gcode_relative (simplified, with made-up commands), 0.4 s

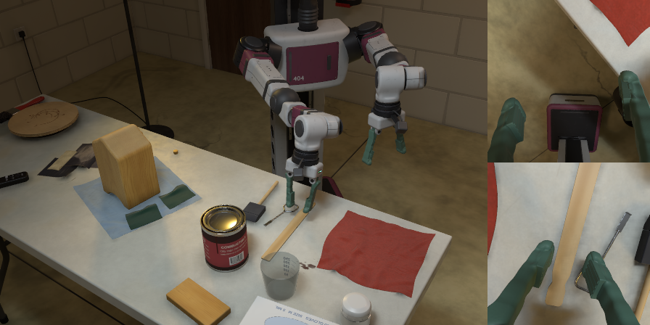R 649 -185 52, 20 -18 -96, -67 -74 0, 33. L 601 60 138, 9 0 -100, 30 -95 3, 100. Camera 1702 -458 908, -83 10 -55, 16 98 -6

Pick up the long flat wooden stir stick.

T1 G91 G1 X0.1 Y-0.7 Z-4.4 A0.0 B0.0 C0.0 S33.5
T2 G91 G1 X-0.1 Y0.5 Z0.0
